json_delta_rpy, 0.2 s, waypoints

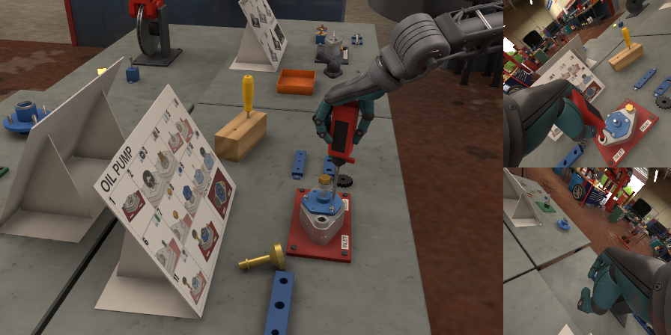R 441 -418 388, 1 -1 -100, 100 2 1, 13, tips 17 27 107, 17 67 108, 6 43 74, -10 41 66. L 383 535 241, 1 -1 -100, -81 59 -2, 36, tips 16 -23 124, 22 -73 125, 4 -74 126, -12 -66 121. Base. Camera 713 1297 655, -17 -84 -52, -98 19 1

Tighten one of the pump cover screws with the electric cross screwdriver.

{"right": {"position": {"x": 0.2, "y": 0.2, "z": 0.0}}, "left": {"position": {"x": 0.2, "y": -0.2, "z": -4.6}, "rotation": {"roll": 0.1, "pitch": 0.0, "yaw": 0.0}, "grip": 0.22, "thumb": {"thumb_x": 2.7, "thumb_y": -35.3, "thumb_z": -13.4}, "index": {"index_x": -1.2, "index_y": 24.6, "index_z": -7.4}, "middle": {"middle_x": 0.5, "middle_y": 14.6, "middle_z": -4.6}, "ring": {"ring_x": 0.3, "ring_y": 0.4, "ring_z": -0.1}}}
